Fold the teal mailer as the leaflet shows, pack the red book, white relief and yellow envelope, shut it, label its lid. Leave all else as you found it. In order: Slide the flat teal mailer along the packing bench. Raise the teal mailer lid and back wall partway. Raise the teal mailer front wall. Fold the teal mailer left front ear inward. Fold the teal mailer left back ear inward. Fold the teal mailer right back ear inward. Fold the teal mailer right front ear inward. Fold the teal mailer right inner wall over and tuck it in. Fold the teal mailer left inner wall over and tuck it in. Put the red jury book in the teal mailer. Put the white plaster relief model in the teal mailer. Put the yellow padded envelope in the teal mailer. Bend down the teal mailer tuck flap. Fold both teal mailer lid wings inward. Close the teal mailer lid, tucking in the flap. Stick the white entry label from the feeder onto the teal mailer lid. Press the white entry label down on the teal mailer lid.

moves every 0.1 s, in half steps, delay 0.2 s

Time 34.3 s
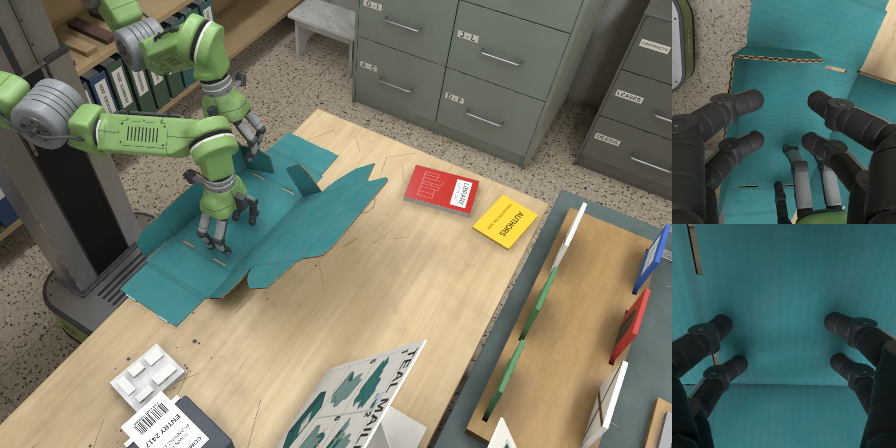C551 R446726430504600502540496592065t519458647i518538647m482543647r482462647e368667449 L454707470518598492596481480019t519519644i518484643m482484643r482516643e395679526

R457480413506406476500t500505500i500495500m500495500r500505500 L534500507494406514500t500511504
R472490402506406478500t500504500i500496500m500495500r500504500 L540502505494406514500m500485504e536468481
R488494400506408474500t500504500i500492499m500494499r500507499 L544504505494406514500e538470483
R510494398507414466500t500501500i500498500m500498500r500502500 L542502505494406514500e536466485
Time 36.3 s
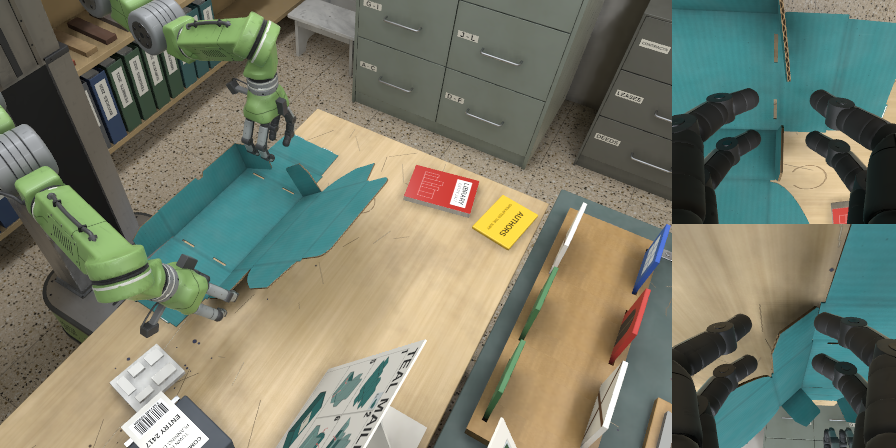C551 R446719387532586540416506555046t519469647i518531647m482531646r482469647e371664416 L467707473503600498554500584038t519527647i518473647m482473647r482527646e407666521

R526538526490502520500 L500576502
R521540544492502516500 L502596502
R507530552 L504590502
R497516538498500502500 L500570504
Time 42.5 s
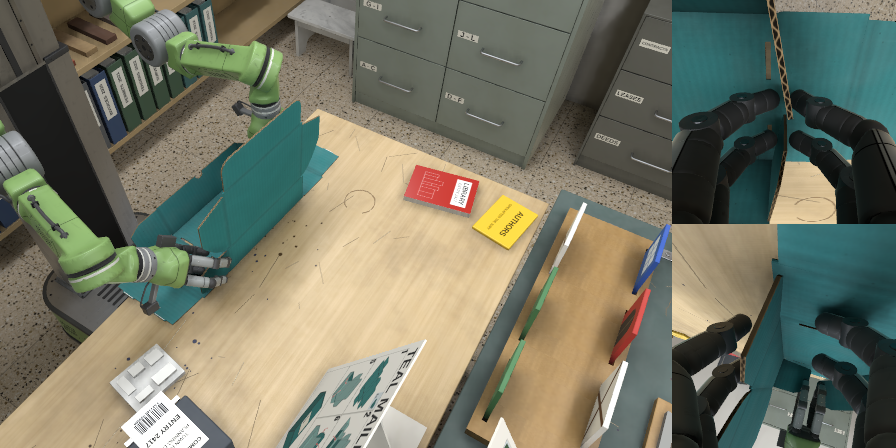C551 R442724407558567547421531553047t519469647i518531646m482531646r482469647e352683433 L468722474503600498557500583004t518510647i518490647m482488646r482511646e406674522

Ri500507502 L498502498t500499499i500500499m500505500r500495500
L494510490502500502500t500497498i500504498m500502499r500497499
L490516484502500504500t500491496i500512495m500509496r500490496
Rr500503500 L490520480502500504500t500486494i500519492m500516492r500483491
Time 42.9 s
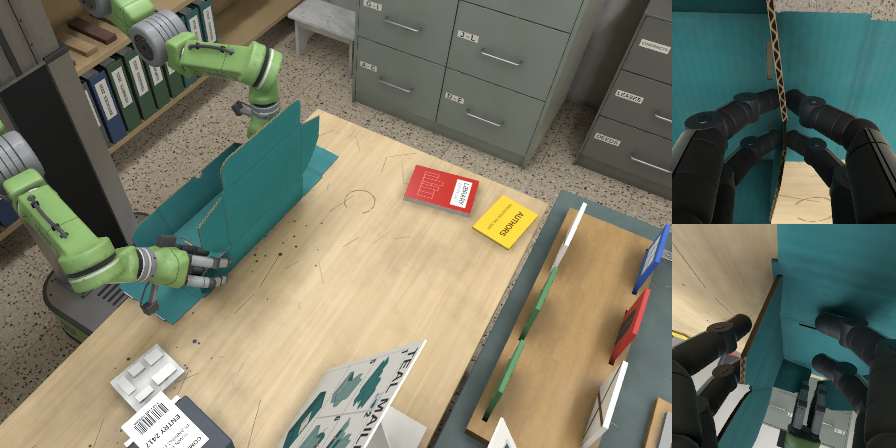C551 R442724407558567547421531553047t519469647i518531647m482531646r482469647e352683433 L467723474503600498557500582000t518507647i518491647m482492647r482508647e406674522

L490522480504500504500t500485493i500521490m500519490r500481490
Ri500508502 L488526480504500506500i500521489
R500512502r500501500 L490528482506500510500
Rr500499500 L490534484506500510500i500521490m500516492
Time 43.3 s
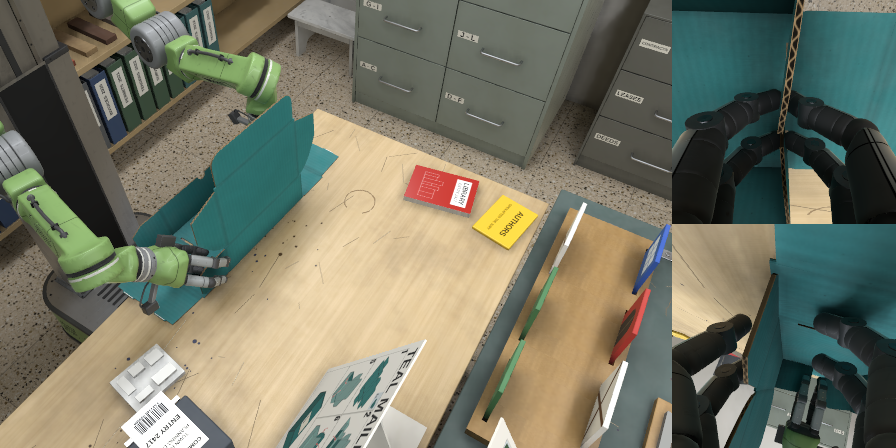C551 R442724408558567547421531553045t519469647i518530647m482531646r482471647e352683433 L465725469500600501557499582000t518505646i518492647m482494645r482507646e407674519

Ri500510502 L490536484504500510500m500513494
Rr500498500 L490538490m500511496r500479490
R498508500 L490536496498502500500
R494496490500502500500 L490526500492502488500
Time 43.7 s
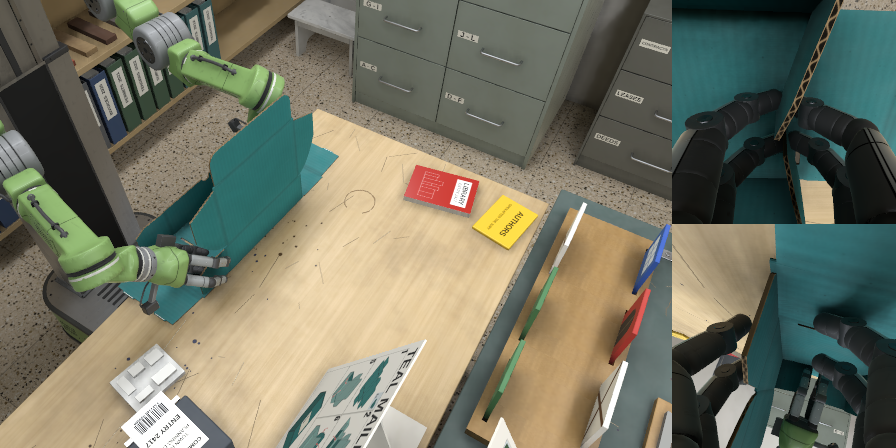C551 R442724408557567547421531553046t519469647i518530647m482531646r482470647e352683433 L464729467496600504556499583000t517505646i518492647m482496643r482510646e410673516

R492486484500504500500i500510502 L488522500486502482500i500521489m500515493
R494488488
Ri500497499
R500498498i500493498 L492522500498500500500
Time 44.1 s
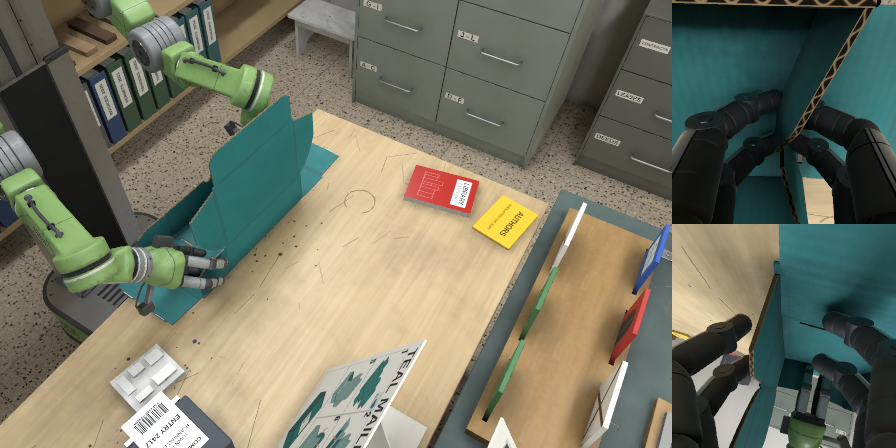C551 R441723406558567546422531554055t519469647i518539649m482531646r482469647e352682433 L464729467505600497557499582000t518506646i518492646m482495645r482509646e404677520

Ri500493498
Ri500495499
hold
hold
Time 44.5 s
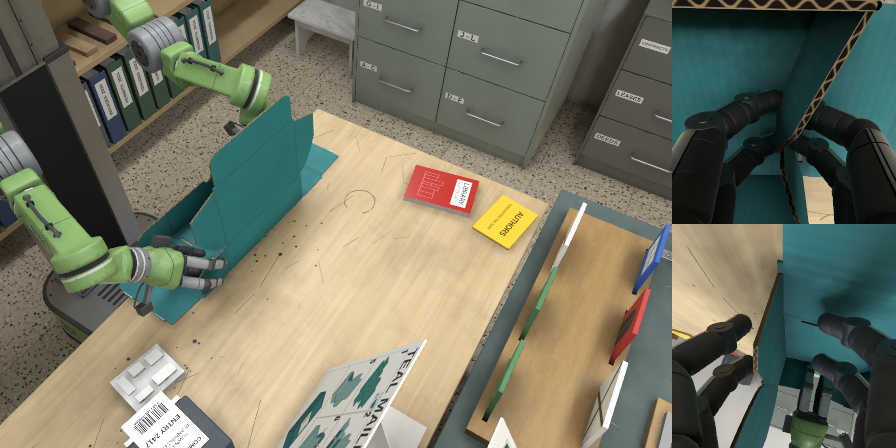C551 R441722405558567546422531554047t519469647i518531647m482531646r482469647e352682433 L464729467505600497557499582000t518506646i518492646m482495645r482509646e404677520

hold
R500502498
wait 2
R492502484488504526500 L492522500494500494500
R483506466477508550500 L492522502492500490500
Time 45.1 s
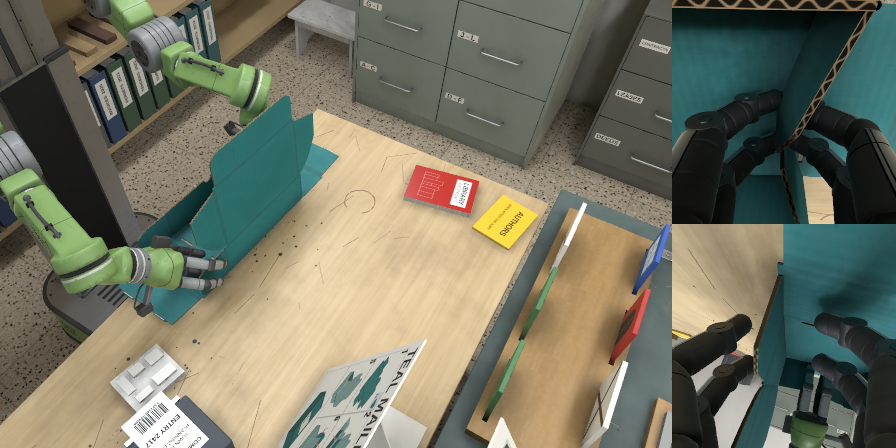C551 R441723405558567546422531554046t519469647i518531647m482531646r482469647e352682432 L464729467505600497557499582000t518506646i518492646m482495645r482509646e404677520

R477504464473510558500 L492522502
R472506474477510552500
R462502501485506534500
R454500527 L492522500
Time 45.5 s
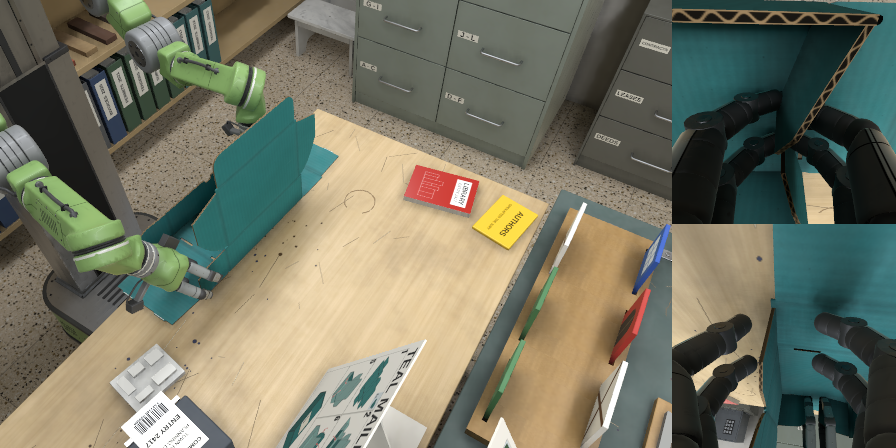C551 R436724398532590530418510556046t519469647i518531647m482531646r482469647e359676431 L464729467509599495557499582000t518505646i518492646m482496645r482510647e402679522

R455500547
R467500557
R485500562r500502500
R501500566500498500500
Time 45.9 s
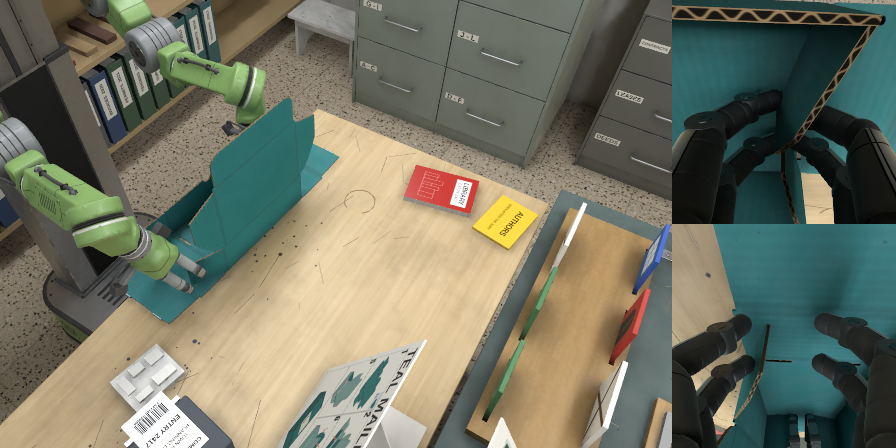C551 R427724406527593527418508557046t519469647i518531647m482531646r482468647e352679438 L464729467509599495557499582000t518505646i518492646m482495645r482509647e402679522

R517502564498498496500
R527504558496500492500r500503499
R537504549494500488500
R547504543492500486500
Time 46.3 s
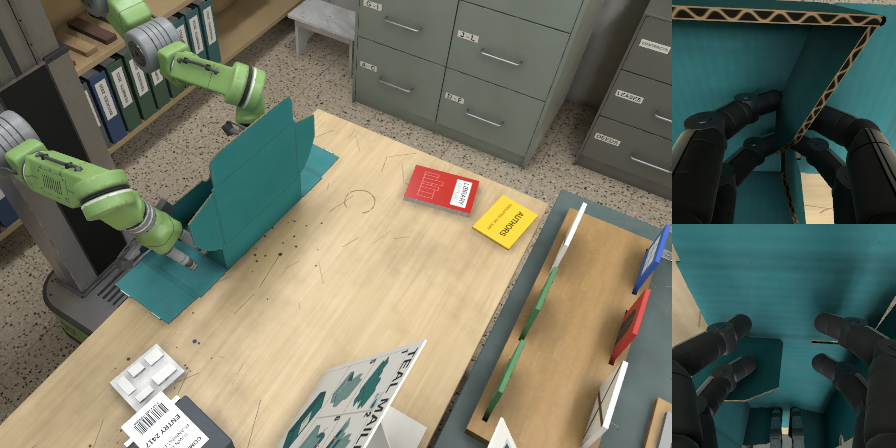C551 R430725419529592525418511556046t519469647i518531647m482531646r482469647e348681445 L464729467509599495557499582000t518505646i518492646m482495645r482509647e402678522

R556504529492500488500
R556504517494500492500
R538502507r500499501
R510500500r500498501
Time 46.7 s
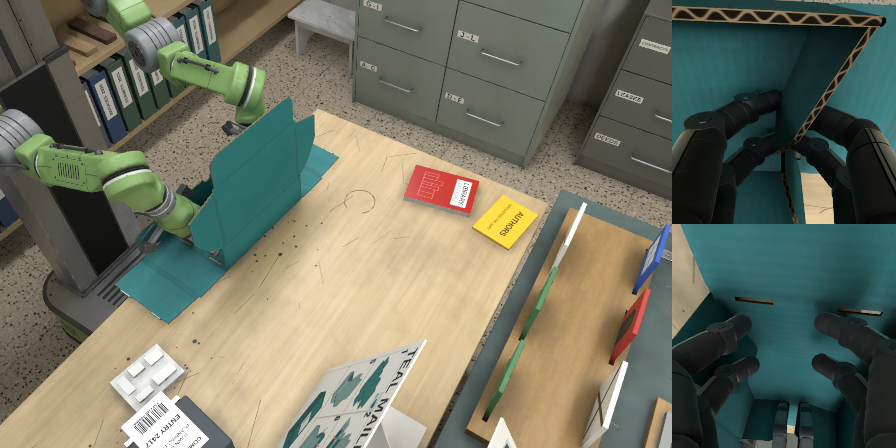C551 R440726426536591520419520555046t519469647i518531647m482531646r482471646e351683447 L464729467509599495557499582000t518505646i518492646m482495645r482509647e402679522

R472498480504500504500
R441496465508498510500r500498500
R427496457510500512500
R425494453508500512500r500498500
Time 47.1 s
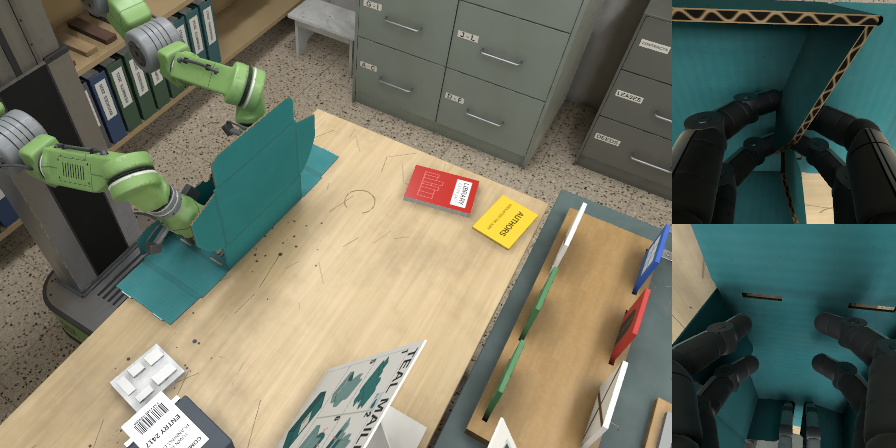C551 R436725423534591522418517555046t519469647i518531647m482531646r482470647e350682446 L464729467509599494557499582000t518505646i518492646m482495645r482510647e402679522

R425490445498500508500r500499500
R425488437486502502500
R421490441478502500500
R415494457472504500500
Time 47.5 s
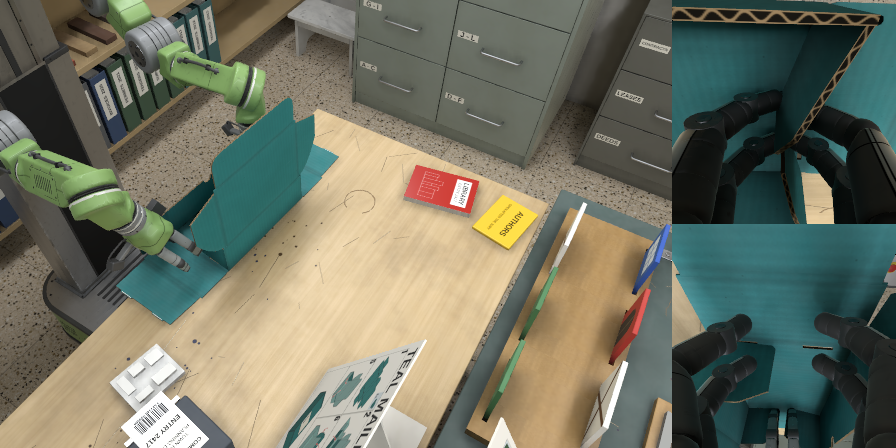C551 R421723411530593521418514556046t519469647i518531647m482531646r482469647e344682446 L464729467509599495557499582000t518505646i518492646m482495645r482509647e402678522

R412506495468504501500
R421514533468506501500
R469500551478504500500
R523482546
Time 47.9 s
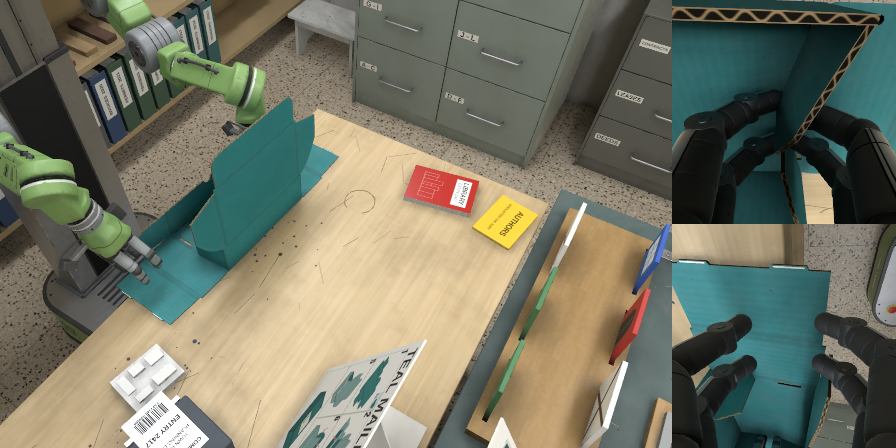C551 R404724409531595500420526555046t519469647i518531647m482531646r482469647e329686458 L464729467509599495557499582000t518505646i518492646m482495645r482510647e402679522

R554482519504498502500
R558494491510498502500
R556502477514498500500 L494522502498500498500
R556504477516496500500
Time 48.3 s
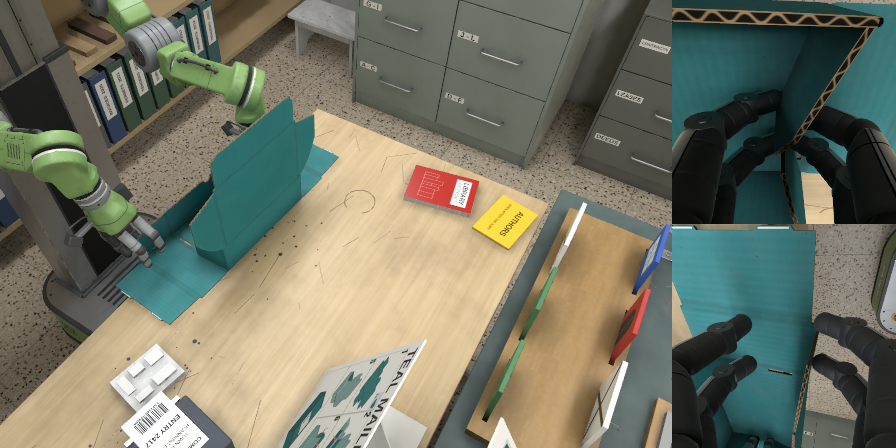C551 R411721413530595499420526554046t519469647i518531647m482531646r482469647e332685456 L464729467509599494557499582000t518505646i518492646m482495645r482509647e402679522

R558504485518496500500
R558504495518498500500m500498500
R556506509518498500500m500497500
R554506521518498500500
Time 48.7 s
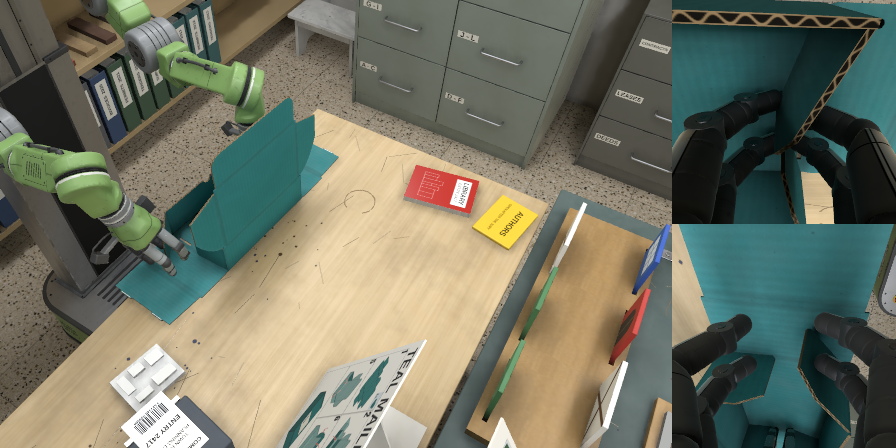C551 R423722411530595512419519555046t519469647i518531647m482533647r482469647e344682447 L464729467510599494557499582000t518505646i518492646m482495645r482510647e402679522

R549506533518498504500m500496500
R543506543516500508500
R533506551516500514500
R523506558516500516500m500495500r500501500
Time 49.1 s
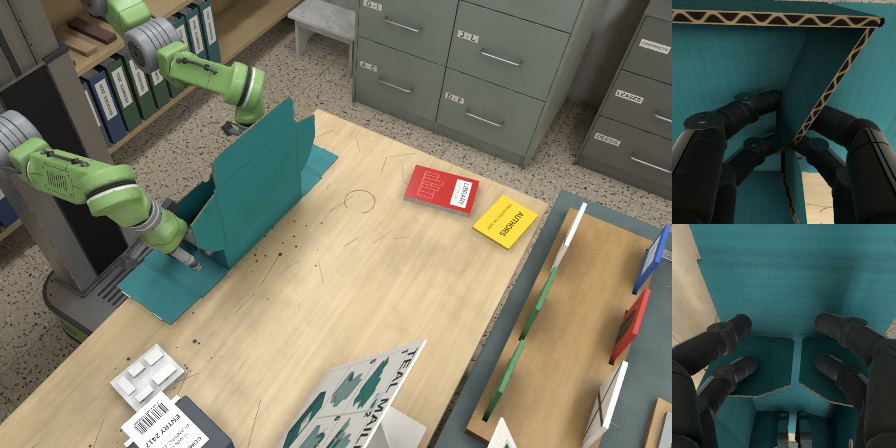C551 R433724417526593524417509556046t519469647i518531647m482532647r482469647e353679443 L464729467510599494557499582000t518505646i518492646m482495645r482510647e402679522

R511504560514502512500m500497500
R501502556510502508500m500499500
R497502538
R496500508m500502500
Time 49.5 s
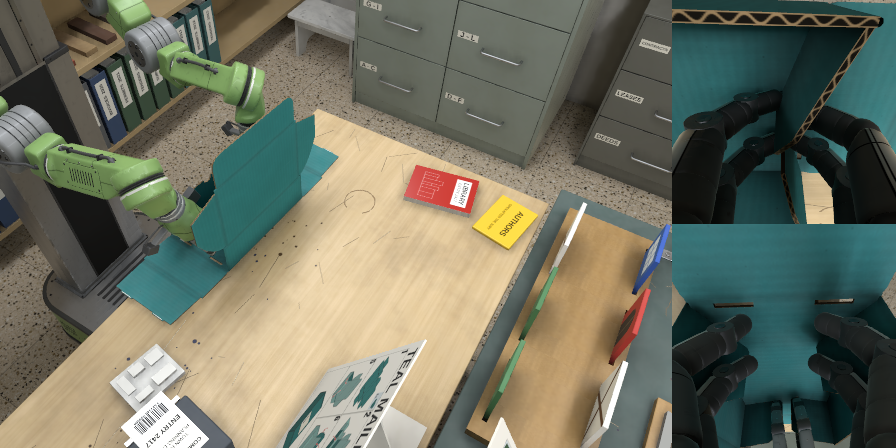C551 R435725429518593533418496556046t519469647i518531647m482527647r482470647e357676444 L464729467510599494557499582000t518505646i518492646m482495645r482510647e402679522

R491500470494500494500m500503500r500499500
R485496436488500488500
R481494422486500486500m500503500
R479492422486502486500
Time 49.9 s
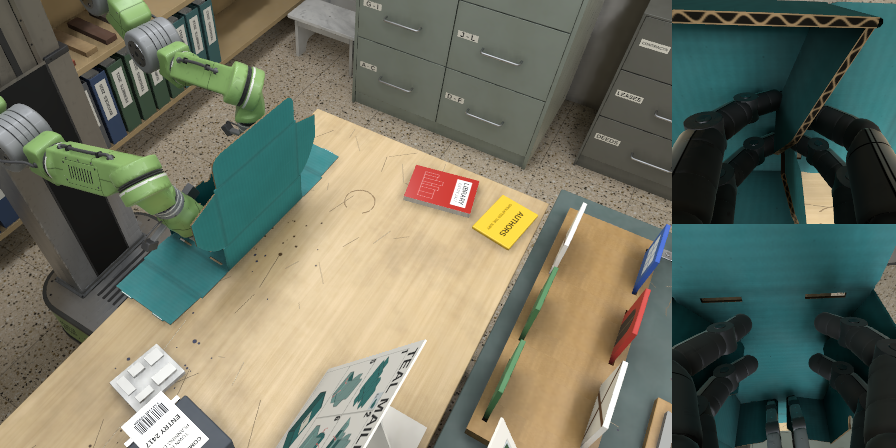C551 R434724424521593530417501556046t519469647i518531647m482529647r482469647e355677443 L464729467510599494557499582000t518505646i518492646m482495645r482510647e402679522

R459492437496518496500
R437490455510534508500
R425488463518542514500
R429488467518542514500
